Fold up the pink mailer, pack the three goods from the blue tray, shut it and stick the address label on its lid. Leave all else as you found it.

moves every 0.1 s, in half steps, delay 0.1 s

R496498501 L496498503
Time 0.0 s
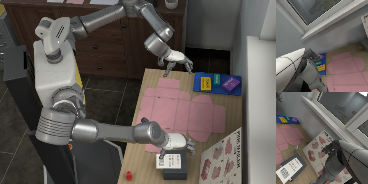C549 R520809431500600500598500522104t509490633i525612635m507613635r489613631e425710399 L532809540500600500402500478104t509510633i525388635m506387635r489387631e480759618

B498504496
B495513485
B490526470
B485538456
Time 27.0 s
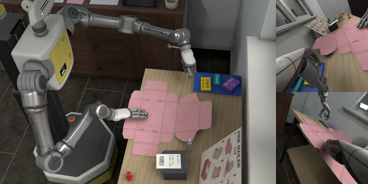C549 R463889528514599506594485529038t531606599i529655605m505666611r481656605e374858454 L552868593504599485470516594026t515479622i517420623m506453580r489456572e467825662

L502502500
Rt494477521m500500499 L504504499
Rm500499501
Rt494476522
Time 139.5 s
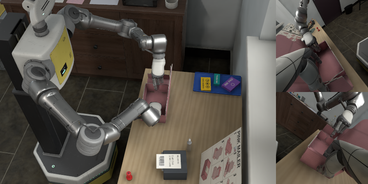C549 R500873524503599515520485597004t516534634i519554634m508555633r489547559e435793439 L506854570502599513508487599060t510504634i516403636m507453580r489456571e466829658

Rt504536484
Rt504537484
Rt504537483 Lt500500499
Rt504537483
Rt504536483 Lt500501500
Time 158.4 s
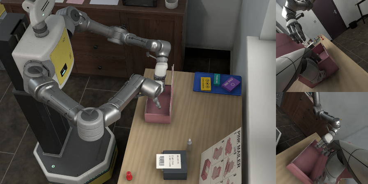C549 R508839527522598500504500600081t511503634i524599635m507601635r489601631e439769441 L508872574499596474515526595007t518456632i524427634m506438638r489453561e449846663

R535474482499468488500i500502500m500498500e513508512 Lt502474487
R538476477501468494500e518512518 Lt502474487
R537484473500466498500 Lt501474487
R533496474500468500500 Lt501474487
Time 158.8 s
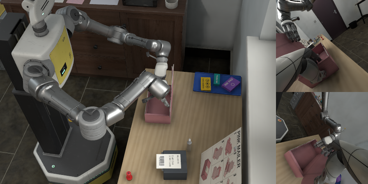C549 R516834522529596506481500598080t511503634i524599635m506599635r489600631e440770443 L508872574499596473515526595007t518456632i524427634m506438638r489453561e448845663

R523512483500476500500 Lt503473486m499525486
R508532492 Lt503473486
R500542500 Lt503473486
R496546501 Lt503473487
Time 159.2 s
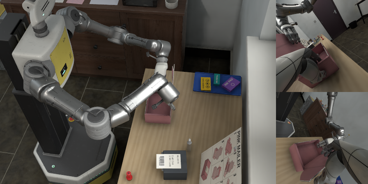C549 R519839519528596510467500594080t511503634i524599635m506599635r489600631e444777447 L508872574499596474515526595007t518456632i524427634m507437638r489453561e448846663

R495536503500508500500 Lt503473487
R487518507500524500500e489490486 Lt503473487
R484504510498536500500e483474479 Lt503473487
R482498512498540498500e486472481 Lt503473486
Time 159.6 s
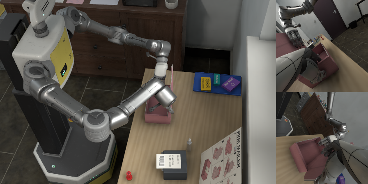C549 R518844520528596505481500598081t511502634i524599635m506599635r490601631e442776445 L508872574499596474515526595007t518456632i524427634m507437639r489453561e449846663

R483498518500538498500e489470488 Lt503473486
R484500520500540498500t500501500r498499500 Lt503473486
R487500523500538500500 Lt503473486
R488500527502534500500 Lt503473486
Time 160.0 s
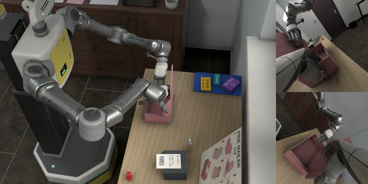C549 R514844524529596496508501600081t511502633i524599635m506599635r490598631e440769443 L508872574499596474515526595007t518456632i524427634m507437639r489453561e448845663

R490500531502528500500t500502501r498502501 Lt503473486
R492500530500522500500r498503501 Lt503473486
R497500531500516500500t500503501r498504500e513508513 Lt503473486
R497500531500510500500 Lt503473486
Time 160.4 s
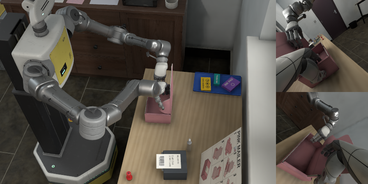C549 R513844529528596492524501597081t511502634i524599635m506599635r489598632e441770444 L508872574499596474514526595007t518456632i524427634m507437639r489453561e448846663

R495500532502498498500t500503500i500498500m500499500r499499500 Lt503473486
R491500533502480500500t500507500i500496500m500497500r500495500 Lt503473486
R494500530500470500500t500512500i500493500m500496500 Lt503473486
R502498528500472500500t500501500i500502500m500501500r501502500 Lt503473486
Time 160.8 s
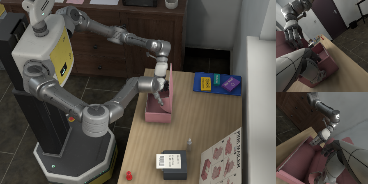C549 R512844536529596495514501599075t511505634i524595635m506597635r488595632e444768448 L508872574499596473514526595007t518456632i524427634m507437639r489453561e448846663

R510498526500478500500t500498500 Lt503473486
R513496524500482500500 Lt503473486
R509498514t500500499 Lt503473486
R503500505t500502500 Lt503473486m498526485
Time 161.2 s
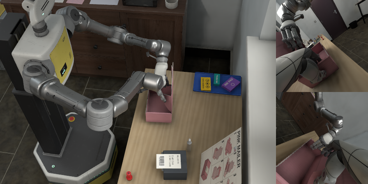C549 R514843540529596499501501600083t510500633i524599635m507599635r489599632e448767452 L508872574499596473514527595007t518455632i524427634m507437639r489453560e448846663

Lt503473486
Rt501503501 L498498500500500500500t503473486
Rt501505501 Lt503473486
R498498500 Lt503474487
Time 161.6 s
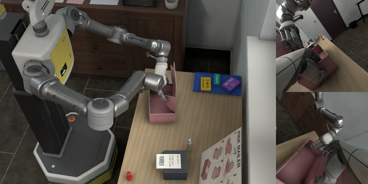C549 R514844541529596499501501600080t511502634i524599635m506599635r489599632e448768452 L509872574499596473515527595004t518453631i524427634m507438638r489453560e448846663

Rt500501500 Lt503477488
Lt503477488
Lt503477488
R497500497t500499500 L500500498t503477488
